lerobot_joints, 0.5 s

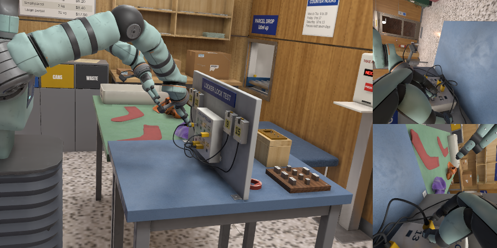R joints 124 19 -136 76 -128 -8 -132, 602 62 997, 53 -3 -85, 5 100 -1, 5, tips 12 26 104, 14 48 105, 5 37 53. L joints 99 79 -96 115 112 -29 -44, 510 170 1049, 53 -1 -85, 0 100 -1, 28, tips 13 -11 104, 13 -67 105, 5 -37 63. Torso joints 269. Base. Camera 209 -1124 1338, 30 92 -27, 95 -29 8
{"right_j1.pos": 123.9, "right_j2.pos": 19.0, "right_j3.pos": -136.2, "right_j4.pos": 76.1, "right_j5.pos": -127.9, "right_j6.pos": -7.7, "right_j7.pos": -131.9, "right_grip.pos": 6, "right_thumb_x.pos": 11.9, "right_thumb_y.pos": 25.7, "right_thumb_z.pos": 103.9, "right_index_x.pos": 13.7, "right_index_y.pos": 48.3, "right_index_z.pos": 105.0, "right_middle_x.pos": 5.5, "right_middle_y.pos": 37.4, "right_middle_z.pos": 52.7, "left_j1.pos": 98.9, "left_j2.pos": 79.2, "left_j3.pos": -96.0, "left_j4.pos": 115.0, "left_j5.pos": 111.9, "left_j6.pos": -29.2, "left_j7.pos": -43.9, "left_grip.pos": 34, "left_thumb_x.pos": 12.8, "left_thumb_y.pos": -11.3, "left_thumb_z.pos": 104.3, "left_index_x.pos": 12.7, "left_index_y.pos": -66.7, "left_index_z.pos": 104.8, "left_middle_x.pos": 5.0, "left_middle_y.pos": -36.6, "left_middle_z.pos": 62.6, "t1.pos": 269.3, "forward.pos": 0.0, "left.pos": 0.0, "turn_left.pos": 0.0}

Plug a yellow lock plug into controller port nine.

{"right_j1.pos": 122.1, "right_j2.pos": 20.3, "right_j3.pos": -134.4, "right_j4.pos": 75.2, "right_j5.pos": -127.6, "right_j6.pos": -7.8, "right_j7.pos": -132.3, "right_grip.pos": 0, "right_thumb_x.pos": 15.9, "right_thumb_y.pos": 43.7, "right_thumb_z.pos": 97.9, "right_index_x.pos": 16.6, "right_index_y.pos": 31.2, "right_index_z.pos": 97.4, "right_middle_x.pos": 5.5, "right_middle_y.pos": 37.5, "right_middle_z.pos": 52.7, "left_j1.pos": 98.8, "left_j2.pos": 79.2, "left_j3.pos": -96.0, "left_j4.pos": 115.1, "left_j5.pos": 112.0, "left_j6.pos": -29.2, "left_j7.pos": -43.9, "left_grip.pos": 35, "left_thumb_x.pos": 12.9, "left_thumb_y.pos": -11.4, "left_thumb_z.pos": 104.4, "left_index_x.pos": 12.7, "left_index_y.pos": -66.9, "left_index_z.pos": 104.8, "left_middle_x.pos": 4.7, "left_middle_y.pos": -37.1, "left_middle_z.pos": 62.0, "t1.pos": 269.3, "forward.pos": 0.0, "left.pos": 0.0, "turn_left.pos": 0.0}
